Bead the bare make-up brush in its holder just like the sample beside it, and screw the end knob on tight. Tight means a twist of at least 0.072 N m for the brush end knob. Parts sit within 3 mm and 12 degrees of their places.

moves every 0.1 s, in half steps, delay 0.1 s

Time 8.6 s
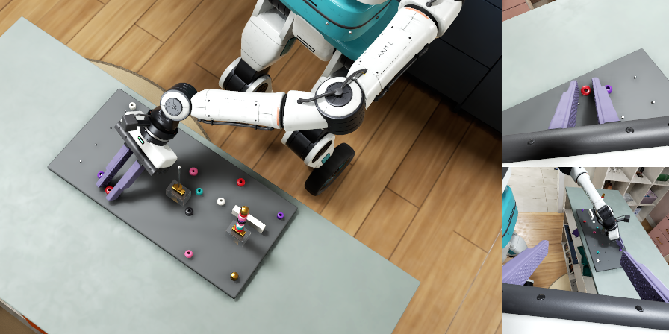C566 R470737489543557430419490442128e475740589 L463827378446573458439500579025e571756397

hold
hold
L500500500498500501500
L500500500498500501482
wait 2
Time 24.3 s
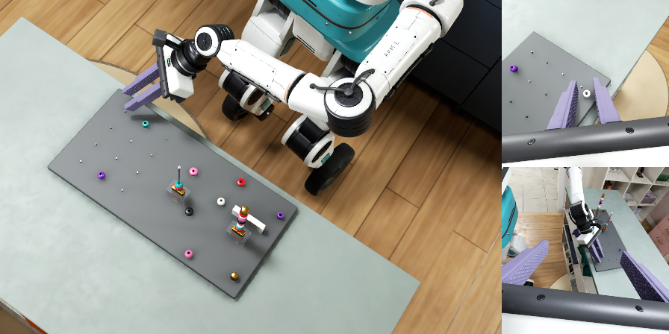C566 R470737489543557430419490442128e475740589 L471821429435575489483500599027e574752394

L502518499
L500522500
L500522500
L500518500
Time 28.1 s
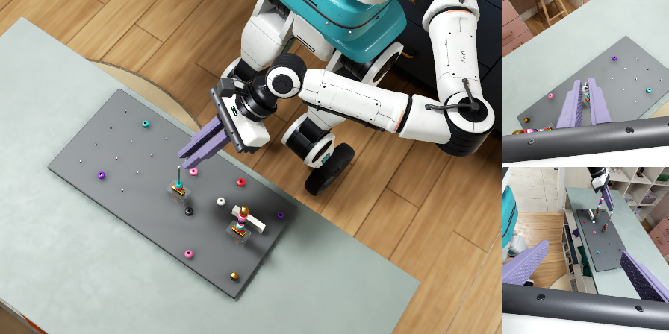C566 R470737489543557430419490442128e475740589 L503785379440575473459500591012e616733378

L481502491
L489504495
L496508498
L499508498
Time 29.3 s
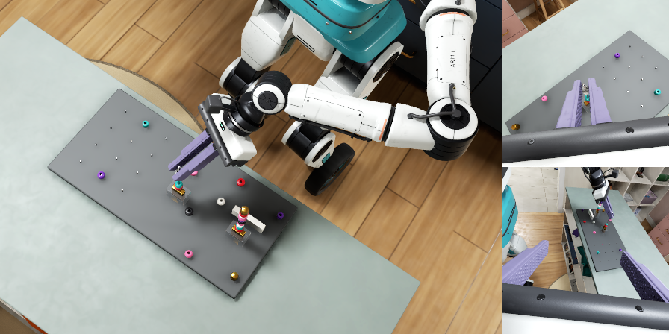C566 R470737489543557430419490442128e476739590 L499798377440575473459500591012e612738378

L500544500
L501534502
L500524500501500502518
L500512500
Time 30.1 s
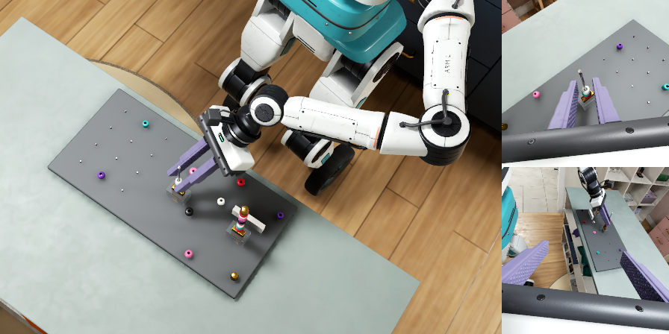C566 R470737489543557430419490442128e475740589 L499808378440575473459500591030e611743378

hold
hold
L512496503
L526494508499498498500
L542490507500488497500
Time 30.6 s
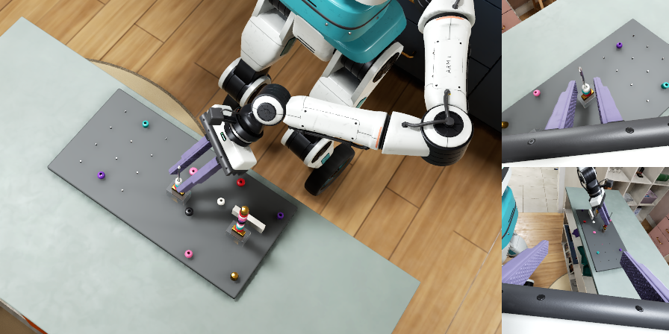C566 R470737489543557430419490442128e475740589 L501807378440575473458500591030e612743378

L552490499502480493500
L542496487506474491500
L528504477507470490500
L515506469507468490500e472490503
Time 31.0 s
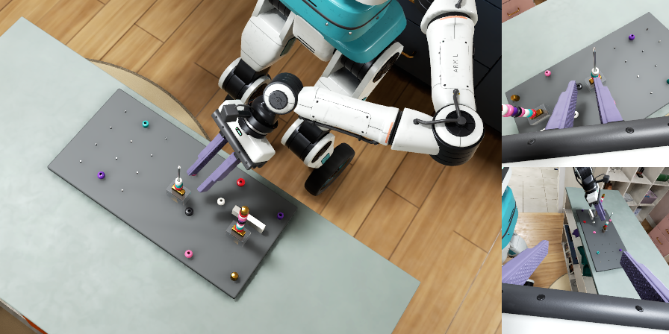C566 R470737489543557430419490442128e475740589 L510806377449579466444500583030e616742378

L506506468507468490503e468488504
L500506463507466492500
L494508462507466492500
L491506460507468492500
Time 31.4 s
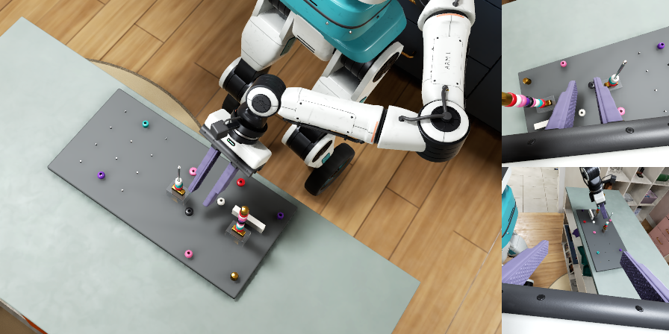C566 R470737489543557430419490442128e476740589 L511807369464584460425499566030e609740378

L488508459508468494503
L487510458506466495503
L487512455506466495503
L488516449506466498503
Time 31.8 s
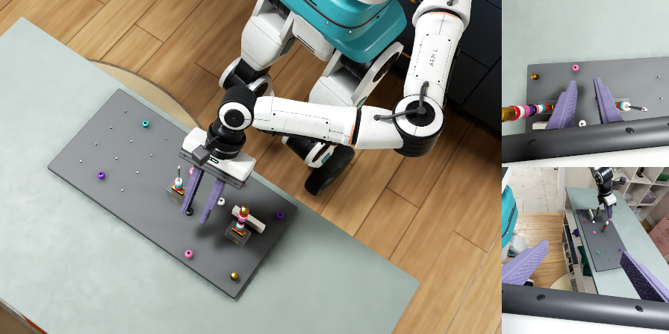C566 R470737489543557430419490442128e476740589 L509809360478588457411500545030e599741381

L492522444504468499496
L495534446503472500500
L496542451502476499500
L497540465500484500506
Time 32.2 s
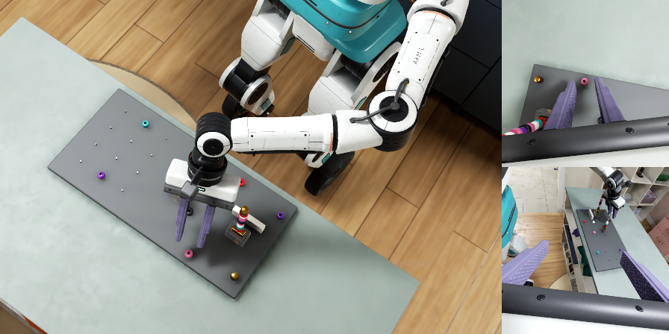C566 R470737489543557430419490442128e476740589 L507816348490590457403500523033e589744384

L499532481
L501518492
hold
hold
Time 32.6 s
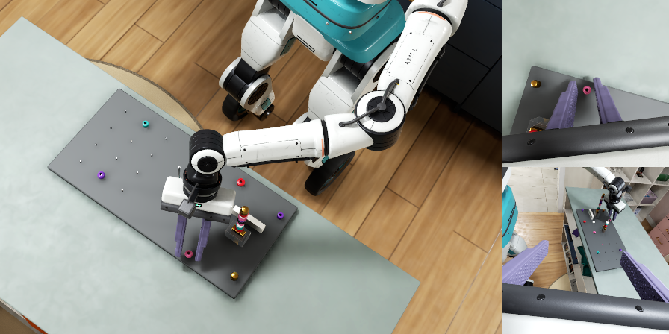C566 R470737489543557430419490442128e476740589 L507821344492590457402500518029e586748386

hold
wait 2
L497508500
L497516500
L500522500
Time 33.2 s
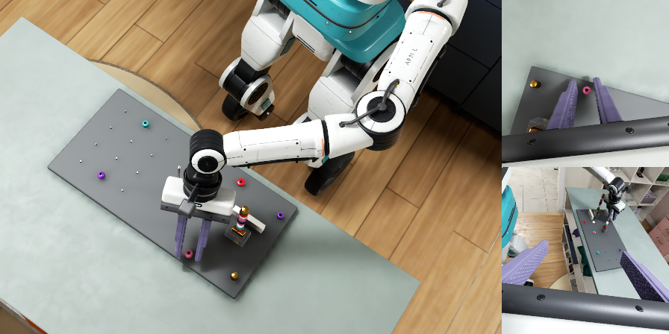C566 R470737489543557430419490442128e476740589 L507822344491590457402499518029e586749386

L500522500
L500518500
L500510500
L500504500
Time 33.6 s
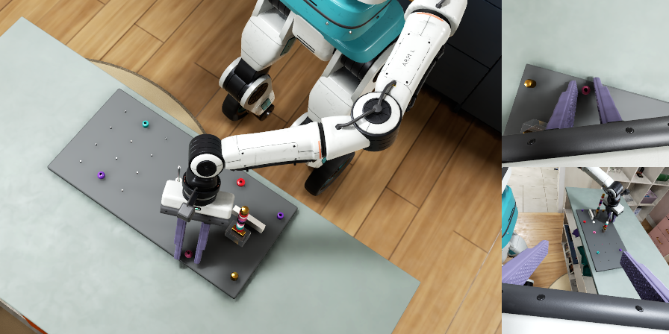C566 R470737489543557430419490442128e476740589 L507826344491590457402499518029e585751387

hold
L500500500500500500471
hold
hold
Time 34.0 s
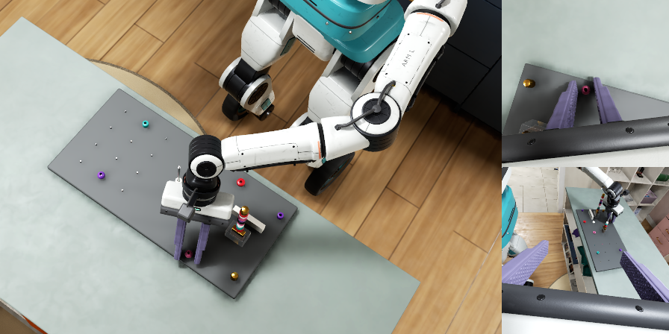C566 R470737489543557430419490442128e476740589 L507827344491590457402499518029e585751387

hold
hold
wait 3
L500484500
L500466503
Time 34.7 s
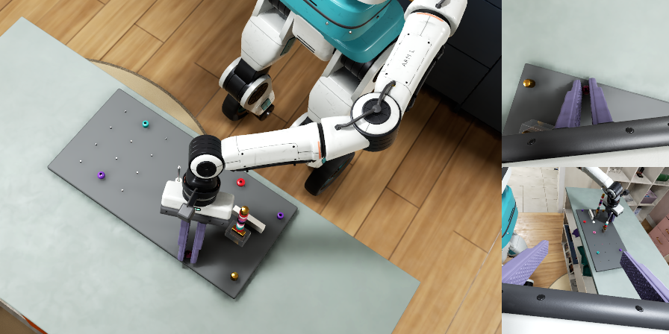C566 R470737489543557430419490442128e476740589 L507827344491590457402499518014e585751387

L499440516500504500500
L498420531500510500500
L499412546500516500500
L501416559502522499500e529448489
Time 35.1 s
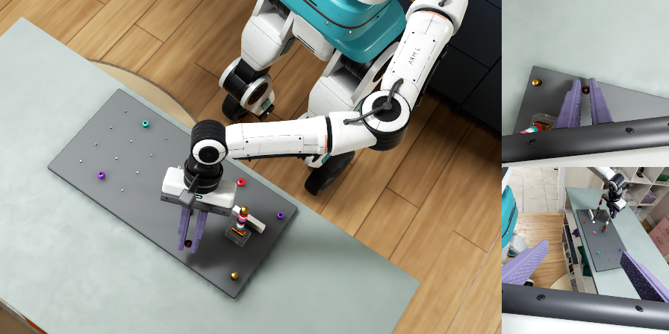C566 R470737489543557430419490442128e476740589 L506814348489589457402499522014e588745385

L507420564500528497500
L511424566500534497500
L510432567502536499500
L504442566502536499500
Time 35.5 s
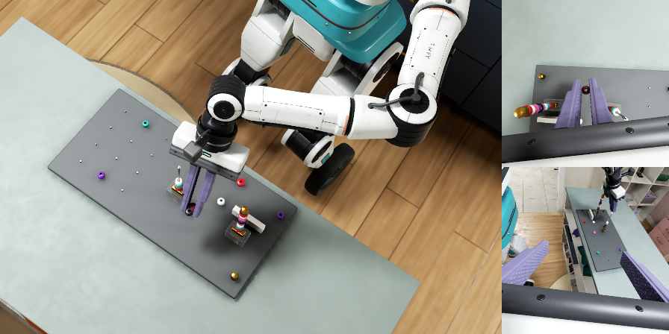C566 R470737489543557430419490442128e475740589 L507796361481589459409500542014e595735382

L490458567502534499500
L479472563502528499500
L474486549502518499500
L475494530500510500500
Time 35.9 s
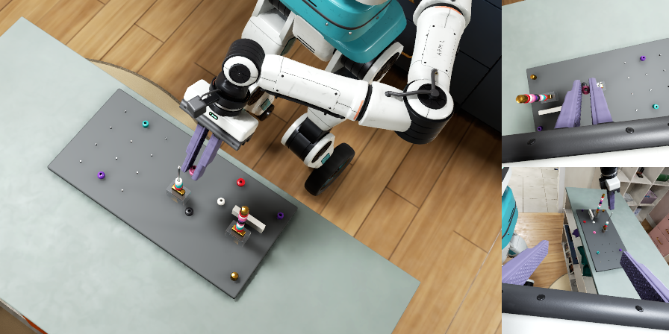C566 R470737489543557430419490442128e475740589 L506786376472590466422500563014e598730382

L485500513
L495502504
hold
L500500500
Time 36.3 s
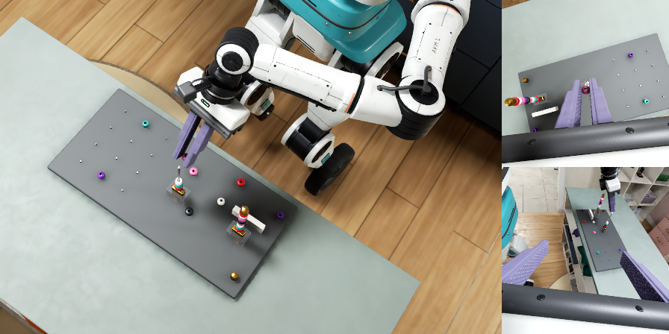C566 R470737489543557430419490442128e475740589 L502786380470590467425500567014e595730383

L499500498
L494498492
L489500488
L486502488
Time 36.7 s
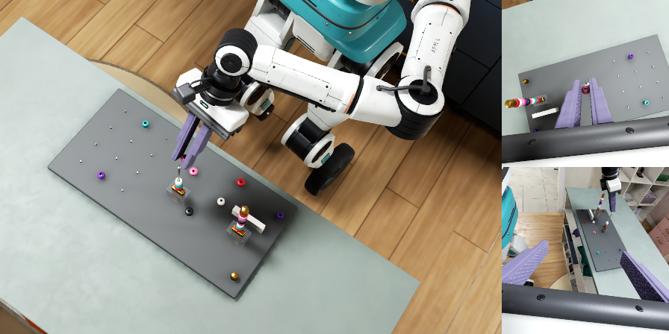C566 R470737489543557430419490442128e475740589 L502785379470590467425500566014e595730383

L489504488
L492504493
L498506497
L499506498
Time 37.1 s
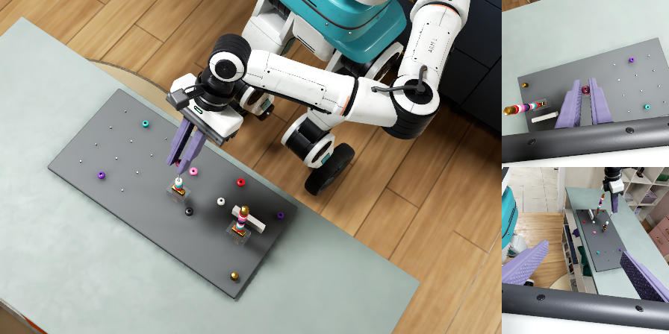C566 R470737489543557430419490442128e475740589 L499786377470590467425500566014e593731384

L500508500
L500512500
L500518500
L500526500
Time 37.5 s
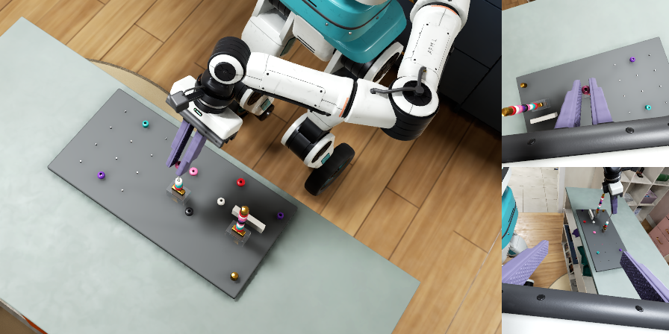C566 R470737489543557430419490442128e475740589 L499789377470590467425500566014e593732384

L500536500
L500542500
L500544500
L500544500
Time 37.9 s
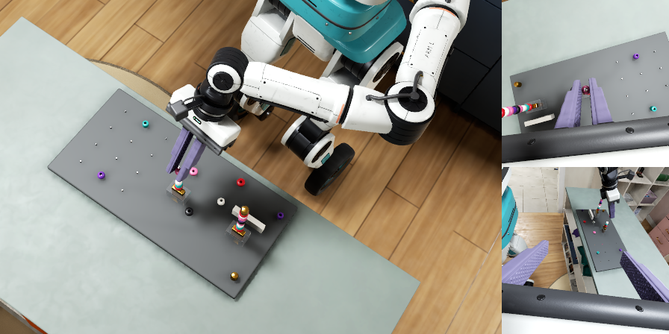C566 R470737489543557430419490442128e475740589 L499797377471590467425500566014e593735383

L500540500
L500528500
L500518500500500500516
L500510500
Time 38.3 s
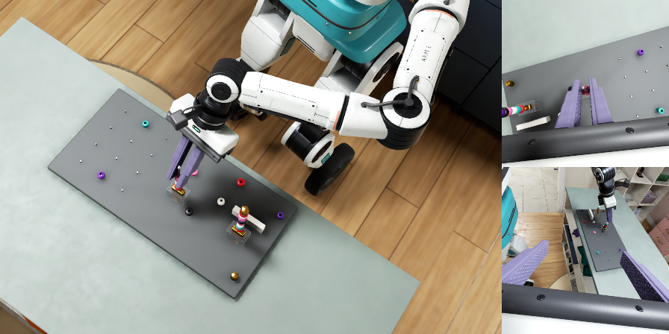C566 R470737489543557430419490442128e475740589 L499804377470590467425500566014e593739383

hold
hold
hold
hold
L510496510
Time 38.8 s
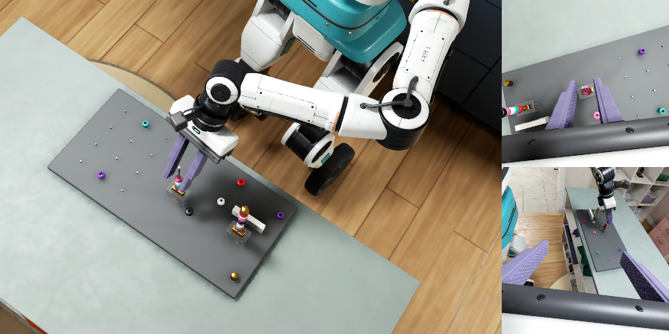C566 R470737489543557430419490442128e475740589 L499805377471590467425500566030e592740383

L523494521502504499500
L534494522505514496500e533490488
L539500519507524492500e538490487
L532508506507530490500
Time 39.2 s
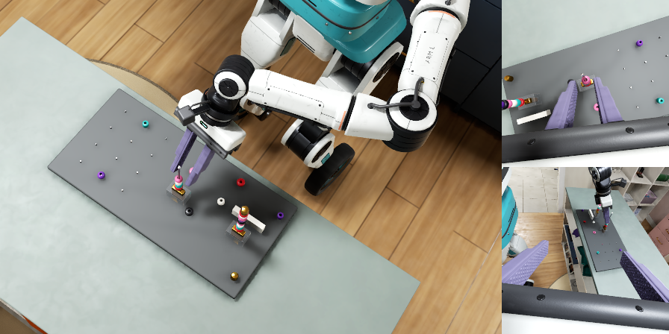C566 R470737489543557430419490442128e475740589 L504804380470590470429500570030e596739382

L522514493509532489500
L516514488509534489500
L512514486509534489500
L508514487506534488500
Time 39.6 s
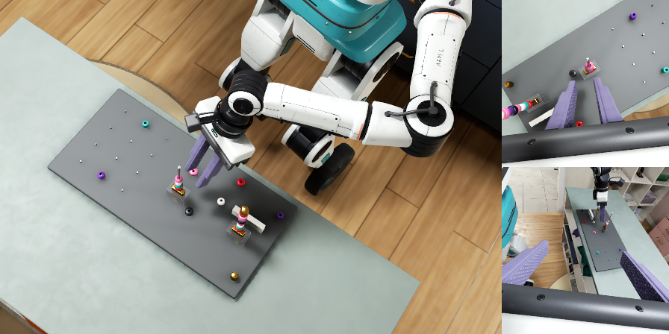C566 R470737489543557430419490442128e475740589 L509807380472594482448500585030e603739380

L505516486503534488500
L503516488503534488500
L502516486503532488500
L498516487502532486500
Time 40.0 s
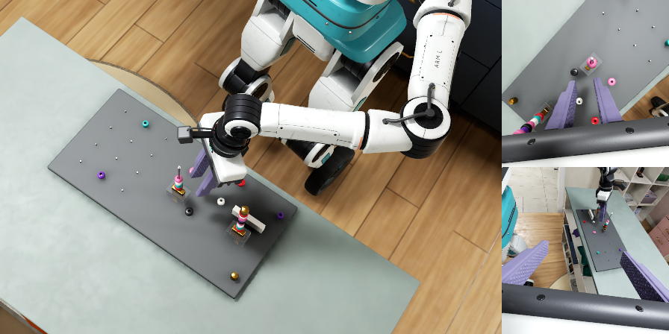C566 R470737489543557430419490442128e475740589 L511810377477597493471500596030e601741380

L498516487502534486500
L495516486501534487500
L495516484498534487500
L497516485498534487500
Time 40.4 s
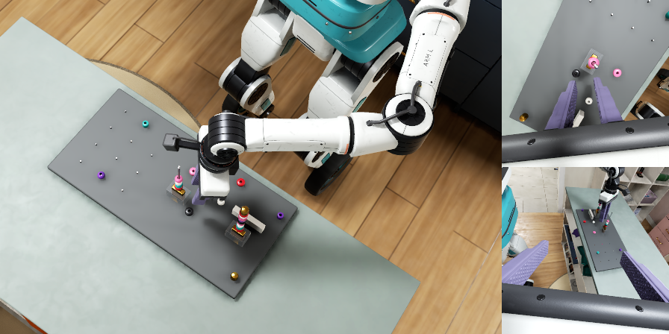C566 R470737489543557430419490442128e475740589 L510813374487599500497500600030e594743382

L497516485498534487500
L495520484496532488500
L497526485496530488500
L497528490497522492500
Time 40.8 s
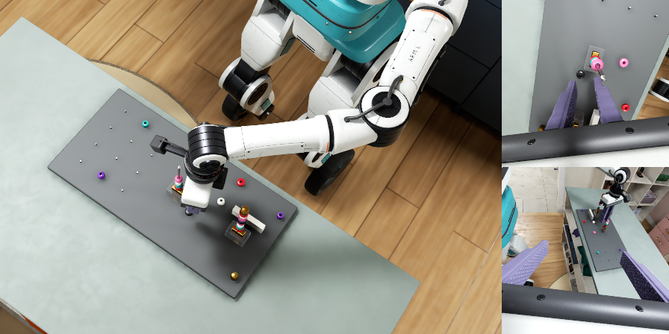C566 R470737489543557430419490442128e475740589 L509817371497600501522500597030e585744386

L500526493498512497500
L500516497
L500506500
hold
